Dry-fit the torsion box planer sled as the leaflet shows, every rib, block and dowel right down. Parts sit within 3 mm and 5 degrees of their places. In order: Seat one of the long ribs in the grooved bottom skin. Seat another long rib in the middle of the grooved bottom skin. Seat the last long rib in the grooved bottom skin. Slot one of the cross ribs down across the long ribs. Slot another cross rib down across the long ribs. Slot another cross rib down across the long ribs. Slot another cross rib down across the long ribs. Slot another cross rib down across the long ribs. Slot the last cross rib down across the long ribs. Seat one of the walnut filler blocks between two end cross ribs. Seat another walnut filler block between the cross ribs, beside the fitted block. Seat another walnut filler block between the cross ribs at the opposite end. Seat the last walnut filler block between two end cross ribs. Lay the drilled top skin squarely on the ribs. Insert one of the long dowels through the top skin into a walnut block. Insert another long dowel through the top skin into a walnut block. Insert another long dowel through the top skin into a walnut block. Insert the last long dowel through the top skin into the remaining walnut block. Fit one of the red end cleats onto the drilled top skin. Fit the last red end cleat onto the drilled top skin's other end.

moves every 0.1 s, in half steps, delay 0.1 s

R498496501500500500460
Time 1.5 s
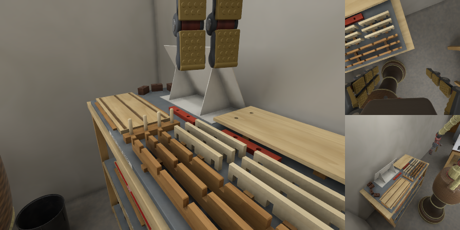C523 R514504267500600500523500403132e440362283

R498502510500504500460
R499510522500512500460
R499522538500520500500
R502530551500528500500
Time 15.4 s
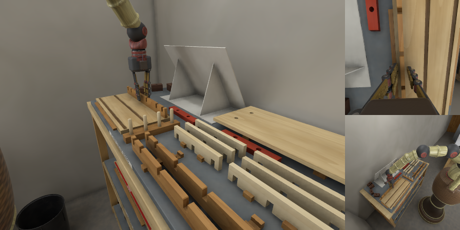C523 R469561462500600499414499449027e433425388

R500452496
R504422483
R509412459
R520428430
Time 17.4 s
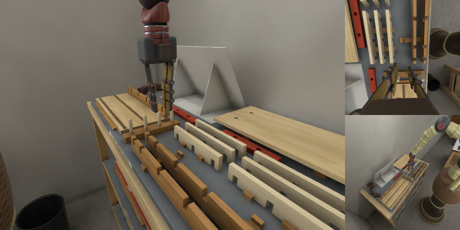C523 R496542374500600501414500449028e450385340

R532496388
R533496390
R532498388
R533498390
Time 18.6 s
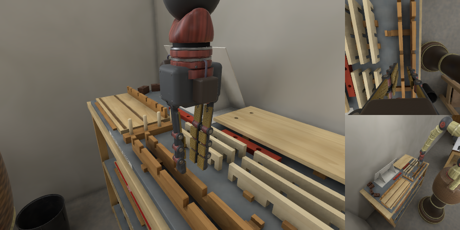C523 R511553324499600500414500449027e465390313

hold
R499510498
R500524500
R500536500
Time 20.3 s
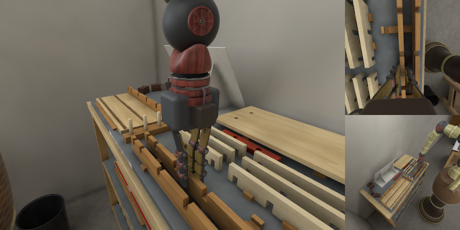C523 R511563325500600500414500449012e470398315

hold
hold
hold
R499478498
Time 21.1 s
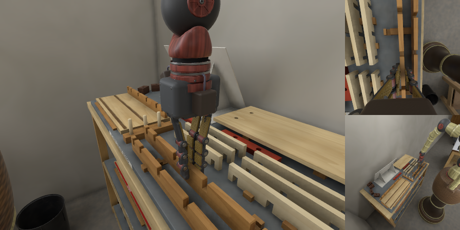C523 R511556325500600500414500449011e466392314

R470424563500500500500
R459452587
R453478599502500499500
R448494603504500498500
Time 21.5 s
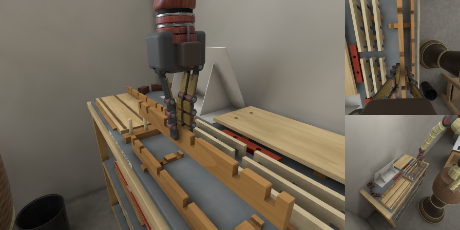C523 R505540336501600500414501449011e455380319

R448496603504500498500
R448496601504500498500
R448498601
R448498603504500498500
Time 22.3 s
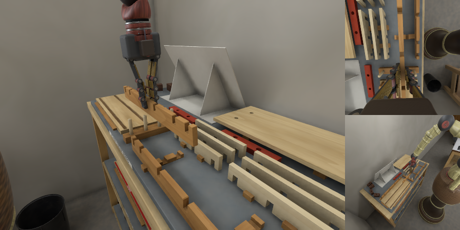C523 R485540380505600501414504450011e441381342

R451498604
R448498603504498498500
R448498603
R448496603504500498500
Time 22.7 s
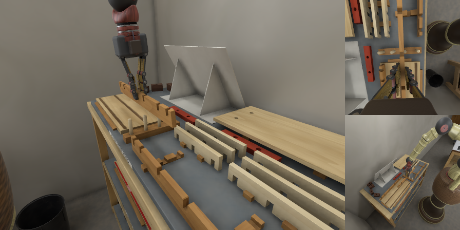C523 R474540402506600502414506450011e434384354

R449496605504500498500
R448496603503500497500
R450496602
R450498602504500498500
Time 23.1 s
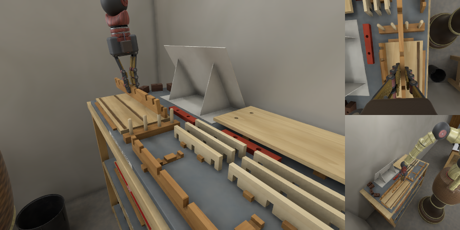C523 R464540425508600502414508450011e427389365

R451504597
R457520582504500498500
R468538562
R479552537
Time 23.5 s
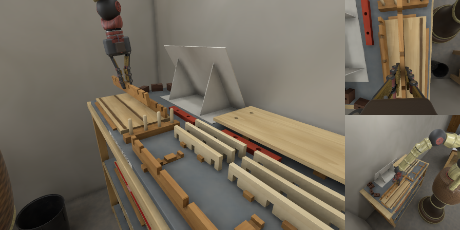C523 R454542445509600503414509450011e421397375

R489558520
R495552504
R497540499
R498520496
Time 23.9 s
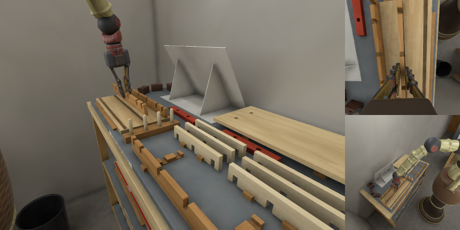C523 R451555452509600503414510450011e420408382

hold
hold
hold
R499502498
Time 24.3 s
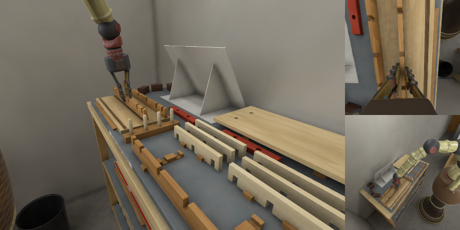C523 R451558451509599504414510450011e421410383

R500508500499498498500
R499506498
R499500498502500499500
R498500496
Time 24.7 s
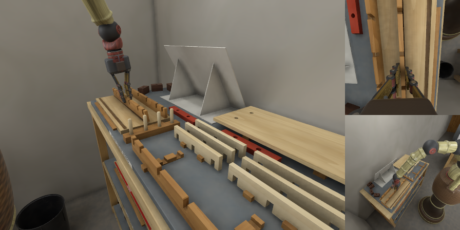C523 R452560452510599504415510449011e421411383

R498500496
R497498497
hold
R494498496
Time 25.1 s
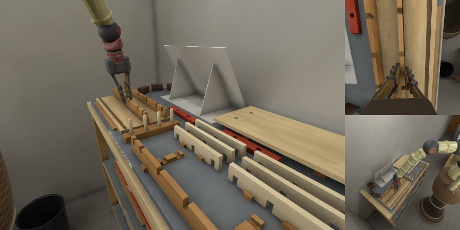C523 R451560452510599505414511450011e421411383

R494498496
R492498497
hold
R499498498498500505500
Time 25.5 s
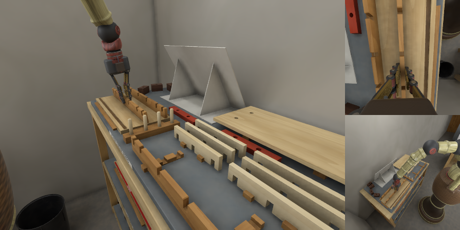C523 R451560452510599504414511450011e420411383

R502498499494500511500
R504500500493500514500
R504500500494500511500
R504498498
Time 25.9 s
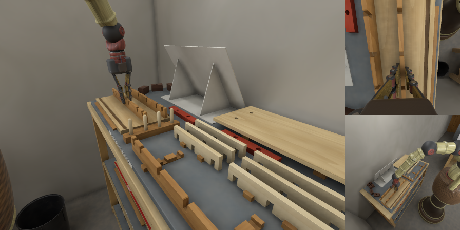C523 R451561452503600501414503449011e423414385

hold
R501500497500500500500
hold
hold
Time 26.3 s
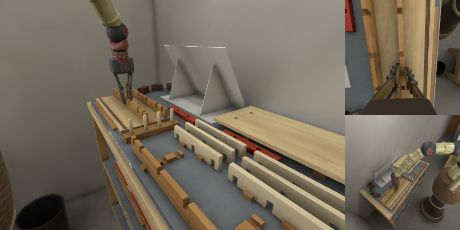C523 R451561452500600499414500449011e424415385

hold
R499496498500500500500
hold
hold
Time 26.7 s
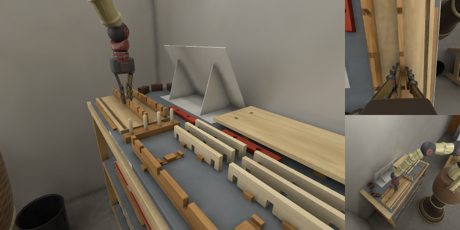C523 R452561452499600498414499449011e425416385

hold
R498494496500500500500
hold
hold
hold
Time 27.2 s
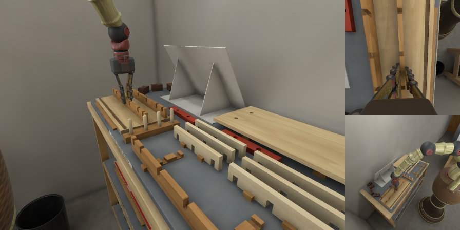C523 R452561452499600498414498449011e425415385

R497496497500500500516
hold
R499496498
hold
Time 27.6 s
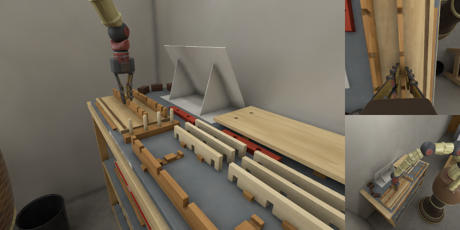C523 R451561452499600498414498449014e425415385

hold
hold
hold
hold
R498476496503500497500
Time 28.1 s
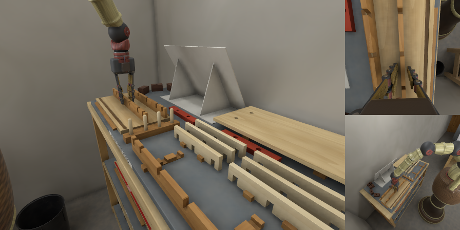C523 R452561452499600498414498449027e425416385

R500452496
R505424482
R512414462
R524428435
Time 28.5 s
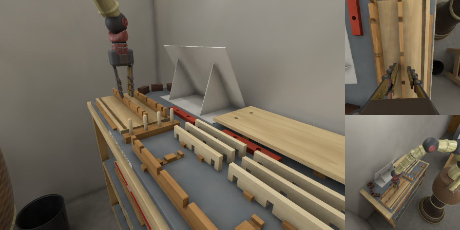C523 R452551450500600500414500449028e424408382

R533456410
R537482395
R539492394
R538496392
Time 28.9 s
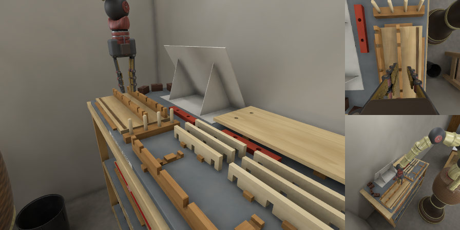C523 R460543432500600500414500449028e427395371

R538496392
R538496392
R540496391
R540496391
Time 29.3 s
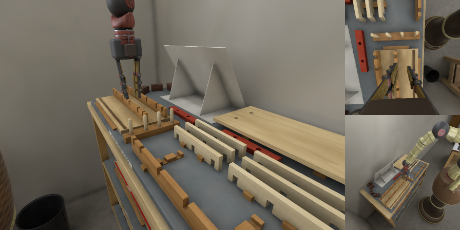C523 R468543410500600500414500449028e432389360

R538496392
R538498392
R538498392
R538496392
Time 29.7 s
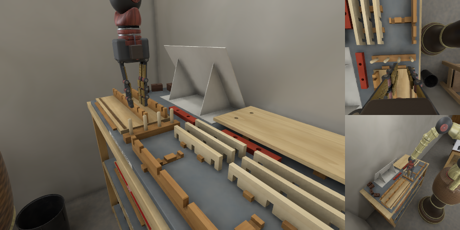C523 R477543387500600500414500449028e438384349

R538496392499500498500
R538496392
R541496393
R540498391
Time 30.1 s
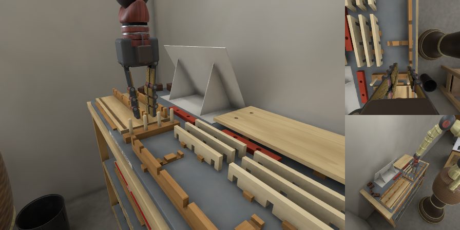C523 R485543365500600501414500449028e444381336

R541496393
R538496392
R538496392
R541498393
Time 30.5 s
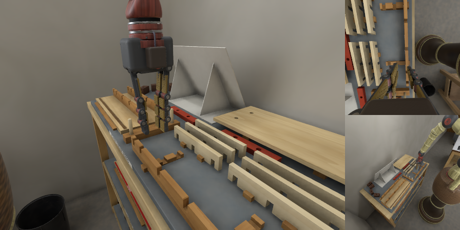C523 R493543342500600501414500449028e450380324

R540502396
R533522410
R526540430
R516548461
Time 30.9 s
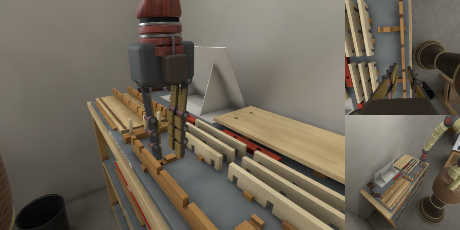C523 R501546322500600501414500449028e456381312

R506540484
R499522498
hold
hold
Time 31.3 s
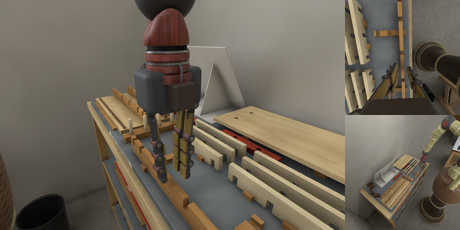C523 R502553319500600500414500449028e462388310

hold
R498512496
R499526498
R499534498
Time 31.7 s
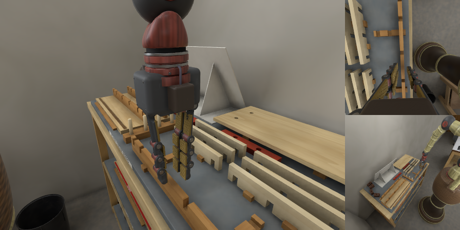C523 R502555319500600500414500449028e462388310

R499534498
R497530497
R495522498
R497510499
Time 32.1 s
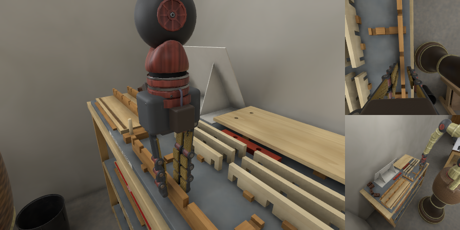C523 R502562319500600500414500449028e466394311

hold
hold
R498496496500500500472
hold
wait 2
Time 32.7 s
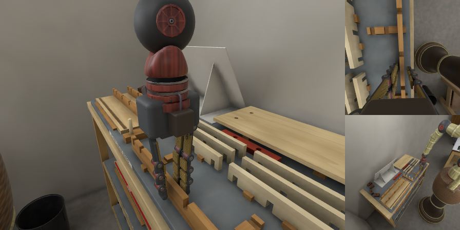C523 R502563319500600500414500449028e467396311

hold
hold
hold
hold
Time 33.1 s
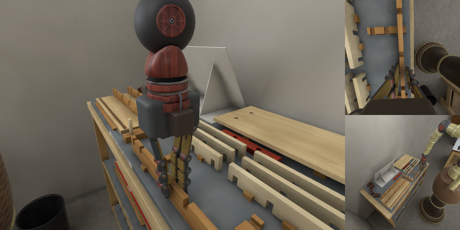C523 R502563319500600500414500449012e467396311

hold
hold
hold
hold
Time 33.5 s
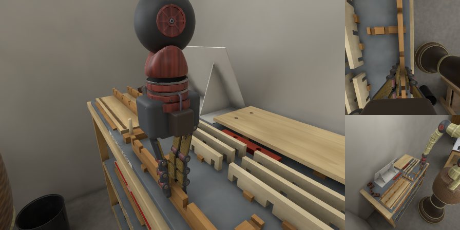C523 R502563319500600500414500449012e467396311

R499478498
R498456501
R497428503
R492412508
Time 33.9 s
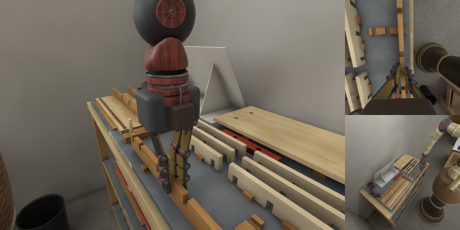C523 R502559319500600500414500449011e465392311

R481410532
R464424559500500500500
R452452581502500499500
R445478595502500499500
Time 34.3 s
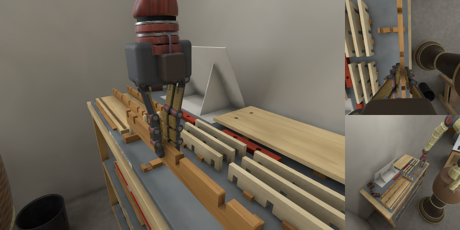C523 R498542326501600500414501449011e453379313

R442494599502500499500
R442498599
R442498597504500498500
R440496598
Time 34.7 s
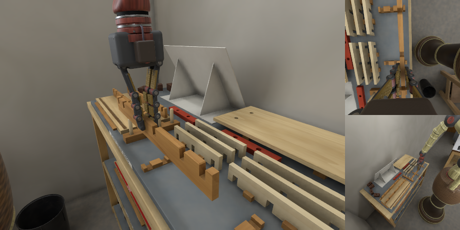C523 R487540347503600499414502449011e445377325

R440498598504500498500
R441498600
R441498600504498498500
R442498599
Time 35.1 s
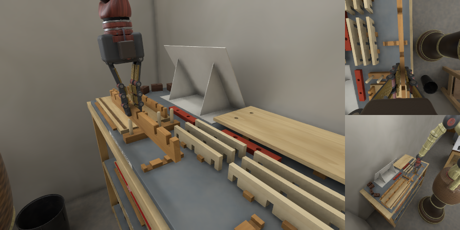C523 R475540368505600500414504449011e437377336

R442498597504500500500
R440496598504500500500
R441496600504500498500
R441498600
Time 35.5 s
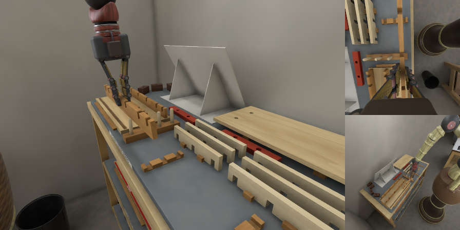C523 R464540389506600502414506449011e429379347

R442498599504500498500
R442496599
R442496599504500498500
R442498599
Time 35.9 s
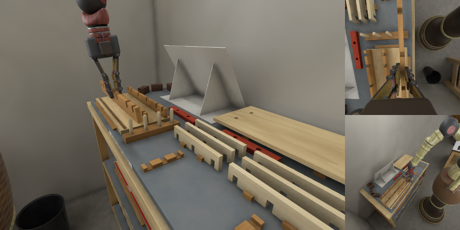C523 R452540410508600502414508449011e420383357

R441500600502500499500
R443504596504500498500
R452522580
R464538559
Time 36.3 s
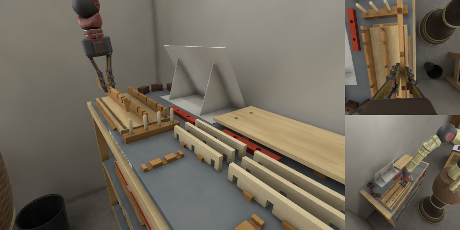C523 R440541431509600503414509450011e413389368

R476552536502498499500
R486558519
R493554505502500499500
R497540499
